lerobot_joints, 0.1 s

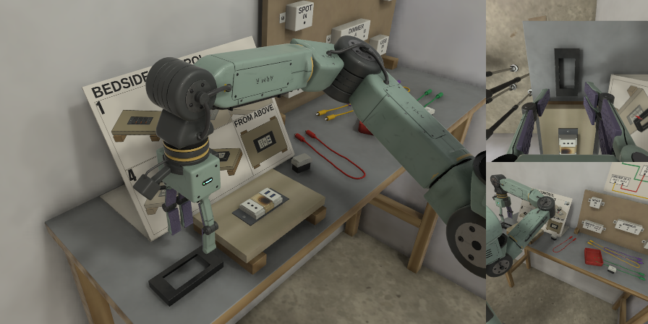R joints 2 113 -76 102 -64 97 1, 497 374 90, 0 0 -100, 97 24 0, 60. Torso joints 555. Base. Camera 37 556 546, 72 -43 -55, -51 -86 0
{"j1.pos": 2.2, "j2.pos": 113.0, "j3.pos": -76.1, "j4.pos": 102.0, "j5.pos": -64.4, "j6.pos": 97.4, "j7.pos": 0.7, "grip.pos": 50, "t1.pos": 554.9, "forward.pos": 0.0, "left.pos": 0.0, "turn_left.pos": 0.0}

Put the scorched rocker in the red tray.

{"j1.pos": 10.3, "j2.pos": 112.5, "j3.pos": -72.6, "j4.pos": 106.9, "j5.pos": -63.0, "j6.pos": 98.7, "j7.pos": -1.5, "grip.pos": 49, "t1.pos": 554.8, "forward.pos": 0.0, "left.pos": -0.2, "turn_left.pos": 0.0}
